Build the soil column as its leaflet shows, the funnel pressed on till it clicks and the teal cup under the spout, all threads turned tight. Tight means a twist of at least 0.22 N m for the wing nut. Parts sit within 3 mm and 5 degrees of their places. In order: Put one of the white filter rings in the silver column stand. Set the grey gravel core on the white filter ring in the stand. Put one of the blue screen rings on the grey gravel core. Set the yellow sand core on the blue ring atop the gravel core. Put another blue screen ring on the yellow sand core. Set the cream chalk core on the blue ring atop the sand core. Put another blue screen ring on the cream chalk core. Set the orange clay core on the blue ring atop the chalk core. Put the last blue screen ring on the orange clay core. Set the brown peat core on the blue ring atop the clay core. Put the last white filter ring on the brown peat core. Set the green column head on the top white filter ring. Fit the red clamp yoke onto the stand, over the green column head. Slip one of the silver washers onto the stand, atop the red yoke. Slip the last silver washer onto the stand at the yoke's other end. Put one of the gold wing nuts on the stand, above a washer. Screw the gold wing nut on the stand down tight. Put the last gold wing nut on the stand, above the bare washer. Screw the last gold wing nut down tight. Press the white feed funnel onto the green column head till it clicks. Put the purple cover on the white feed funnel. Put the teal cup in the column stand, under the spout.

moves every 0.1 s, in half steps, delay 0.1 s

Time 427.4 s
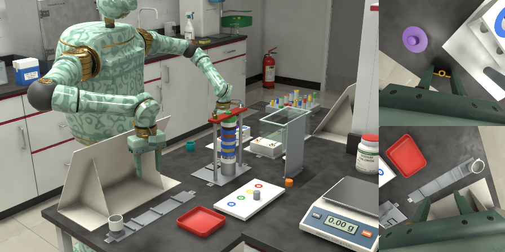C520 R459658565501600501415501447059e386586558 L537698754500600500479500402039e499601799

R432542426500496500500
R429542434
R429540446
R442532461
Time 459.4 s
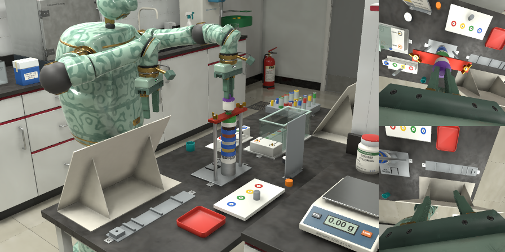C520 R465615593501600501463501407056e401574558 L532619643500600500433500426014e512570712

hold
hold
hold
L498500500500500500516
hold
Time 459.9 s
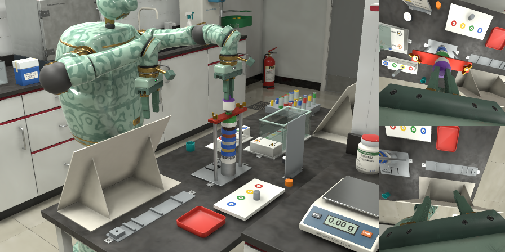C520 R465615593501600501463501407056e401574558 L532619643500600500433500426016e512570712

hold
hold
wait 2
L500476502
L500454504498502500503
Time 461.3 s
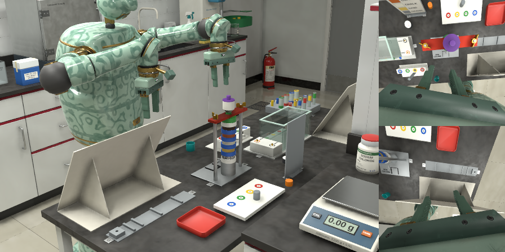C520 R465615593501600501463501407056e401574558 L525614663505600492410501456038e520573742

L465568583494534499500
L463574576494536499500
L464578570494536499500
L463580566494536501505
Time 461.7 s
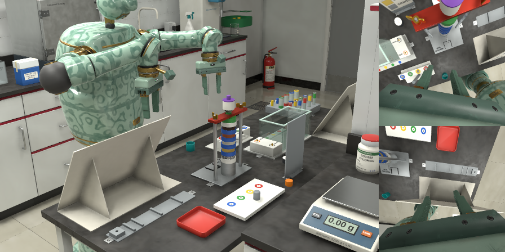C520 R465615593501600501463501407056e401574558 L518628680504599486402501481043e520587761

L463584560496536502500
L464586554494534501500
L462590550494532501500
L463592546494532501505
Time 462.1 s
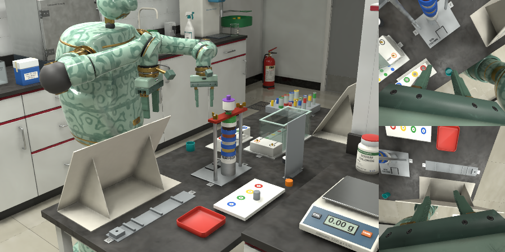C520 R465615593501600501463501407056e401574558 L511644691500598482400500504048e515598773

L463592544494534501500
L463592546494534501500
L465588546494532501500
L465582542494530501503
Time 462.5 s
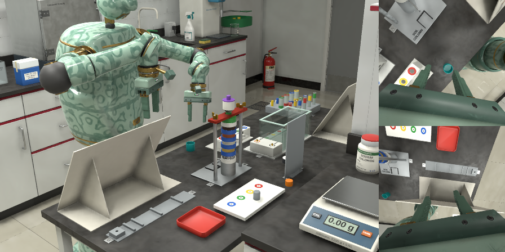C520 R465615593501600501463501407056e401574558 L502667702493597478405500531053e503612788

L472564533496524502500
L479544524498516500500
L489522513498508500500
hold
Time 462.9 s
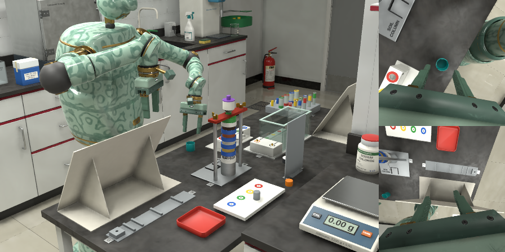C520 R465615593501600501463501407056e401574558 L497680709489597477411501546056e498615793

hold
hold
L501520494
L499542490
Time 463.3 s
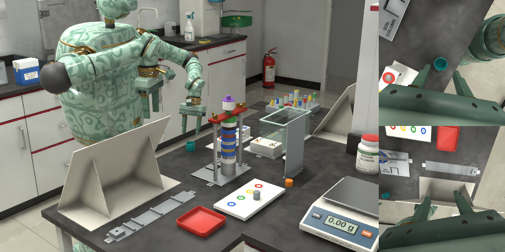C520 R465615593501600501463501407056e401574558 L497680709489596476411501546056e498616793

L498556486
L496556485
L495546489
L495532493
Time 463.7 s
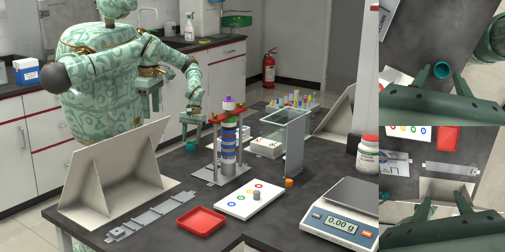C520 R465615593501600501463501407056e401574558 L496691706488597477411500546056e497621789

L496516496
hold
hold
L500498500500498500469
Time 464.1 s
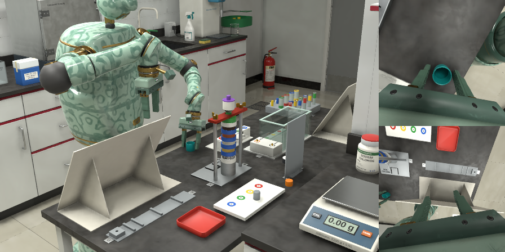C520 R465615593501600501463501407056e401574558 L496695705488597477411501546056e496624788

hold
L500500500500500500500
hold
hold
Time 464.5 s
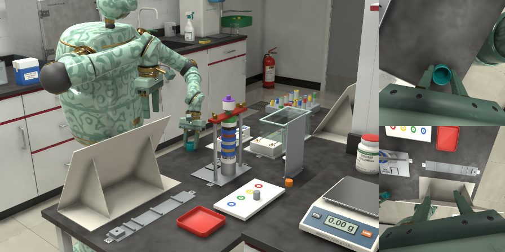C520 R465615593501600501463501407056e401574558 L496695705489597476411500545039e496624788

hold
L500476502
L500454500500496500500
L503440494500484500500
L503438488500472500500
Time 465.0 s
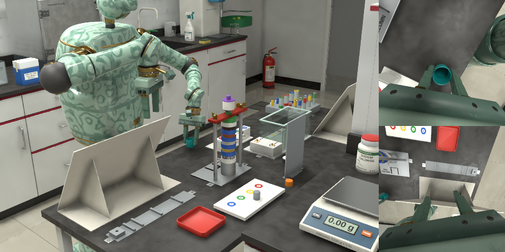C520 R465615593501600501463501407056e401574558 L496687705490596476409501541039e498620789

L506444481500466500500
L507456473500464500500
L510466467500462502500
L510472465500462502500
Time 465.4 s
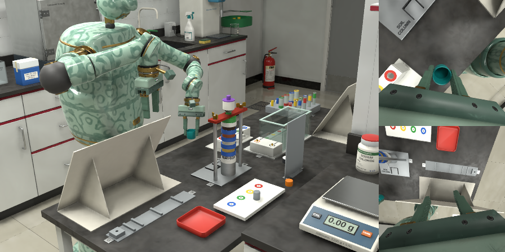C520 R465615593501600501463501407056e401574558 L498677699496596474401500515039e501619786

L512478463500464500500
L512486461500464500500
L513492459500462500500
L513496457500462500500
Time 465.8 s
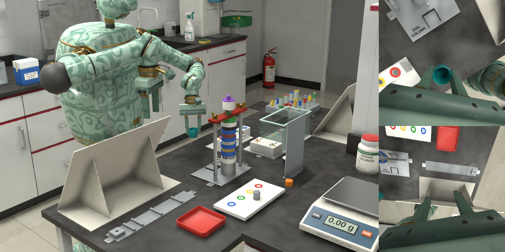C520 R465615593501600501463501407056e401574558 L500674692502596474400500491039e504620780

L513500455500462500500
L515506455500462500500
L515512451498462498500e502526446
L516516449498464498500e498528441
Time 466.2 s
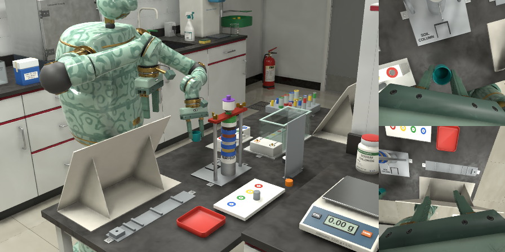C520 R465615593501600501463501407056e401574558 L503675682510597476407500463039e506624769

L516520447500464500500e497524439
L516524445500462500500
L518530446498462500500
L518536448498466500500
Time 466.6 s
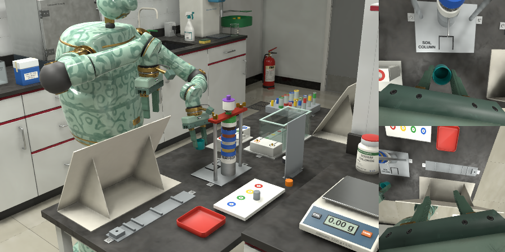C520 R465615593501600501463501407056e401574558 L507680671516597479421500439039e506629756

L517534456498474500500
L512528467500482500500
L506514483
L502504496498498498500
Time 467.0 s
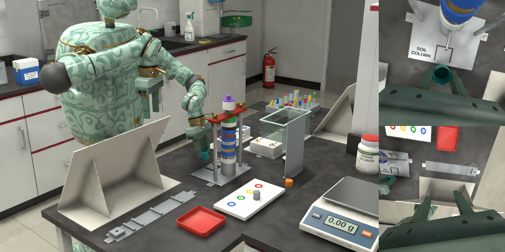C520 R465615593501600501463501407056e401574558 L510687662519597483433500426039e503633744

hold
L500500502500500500500
hold
hold
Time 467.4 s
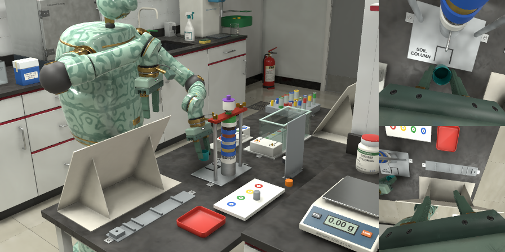C520 R465615593501600501463501407056e401574558 L510687662520596482433500426039e503633744

L502510500
L504522498
L502528498
L504524498498500498500
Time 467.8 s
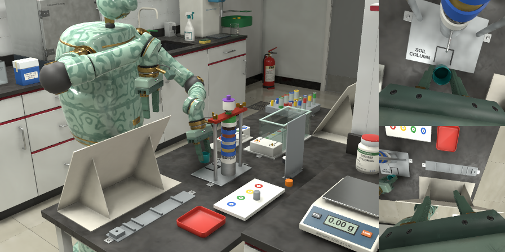C520 R465615593501600501463501407056e401574558 L511691662520596482433500426039e502634744

L511514493
L518504486
L522498480
L522498480
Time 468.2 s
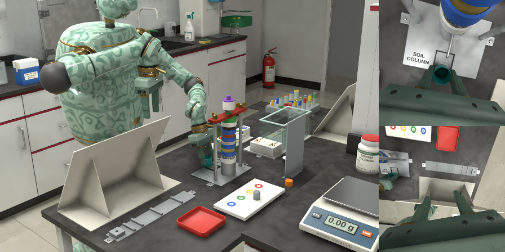C520 R465615593501600501463501407056e401574558 L515693659520596482433500426039e501634741

L518500482
L516500486
L513500487
L511500491
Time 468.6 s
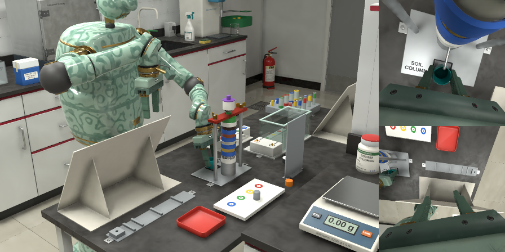C520 R465615593501600501463501407056e401574558 L518693656520596482433500426039e502634738

L507500495
hold
hold
hold
L502500498500500498514
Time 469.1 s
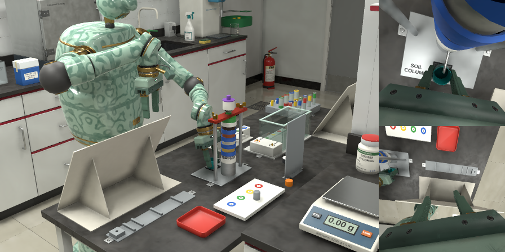C520 R464615593501600501463501407056e401574558 L519693655520596482433500426039e502633737

hold
L500500498
L500498500
hold
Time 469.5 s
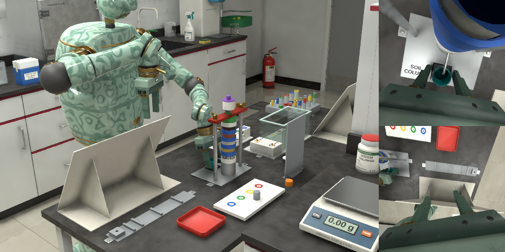C520 R465615593501600501463501407056e401574558 L519693655520596482433500426053e502633737

hold
hold
L496482504
L491462509
L489448511
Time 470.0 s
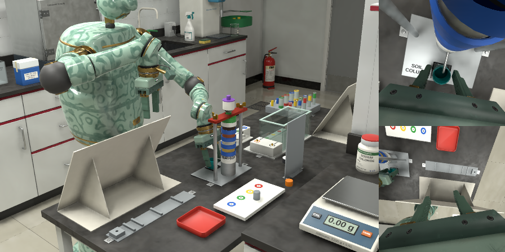C520 R465615593501600501463501407056e401574558 L518689656521596482433500426053e503632738

L490442515
L494428521
L499418530
L508414541
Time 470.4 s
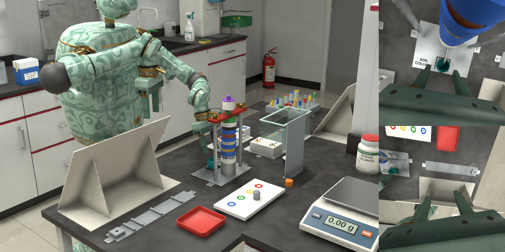C520 R465615593501600501463501407056e401574558 L517674660521596481433500426053e507627742

L513418548
L517422548
L517430544
L514446534
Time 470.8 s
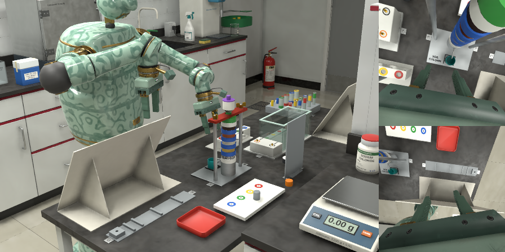C520 R465615593501600501463501407056e401574558 L520660668521596481433500426053e512620749

L511464525
L506482515
hold
L500498500
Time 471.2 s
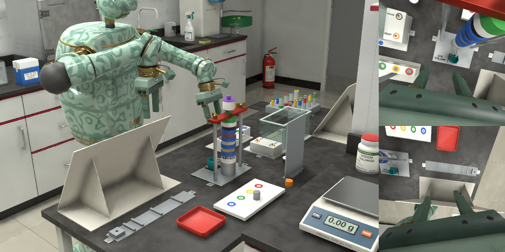C520 R465615593501600501463501407056e401574558 L522653673520596482433500426053e514615754

hold
hold
hold
hold
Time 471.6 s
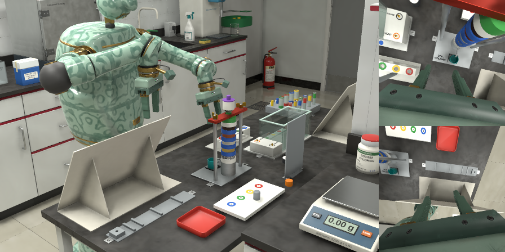C520 R465615593501600501463501407056e401574558 L522653673520596482433500426053e514615754

hold
hold
hold
hold
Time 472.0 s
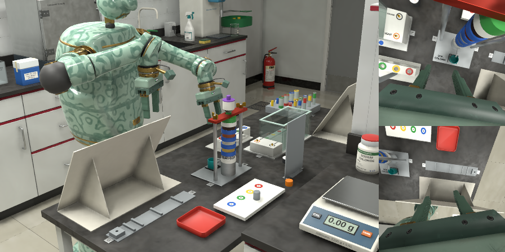C520 R465615593501600501463501407056e401574558 L522653673520596482433500426053e514615754

done
